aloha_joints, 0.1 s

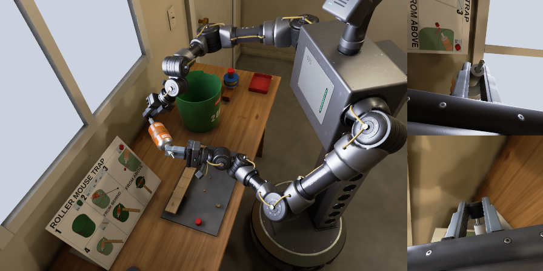R joints 79 29 -80 84 -67 -48 28, 726 -234 254, 69 -12 -72, -72 -26 -64, 25. L joints 37 7 -76 83 53 -20 -71, 658 -21 252, 95 -27 15, -17 -5 98, 17. Torso joints 838. Base. Camera 571 702 1158, -5 -65 -76, -98 16 -7
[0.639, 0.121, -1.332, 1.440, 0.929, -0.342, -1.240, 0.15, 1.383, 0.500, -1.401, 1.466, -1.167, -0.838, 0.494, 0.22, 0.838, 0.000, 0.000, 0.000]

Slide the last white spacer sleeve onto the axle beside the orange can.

[0.641, 0.115, -1.331, 1.434, 0.927, -0.342, -1.240, 0.40, 1.382, 0.501, -1.400, 1.467, -1.167, -0.836, 0.495, 0.00, 0.838, 0.000, 0.000, 0.000]
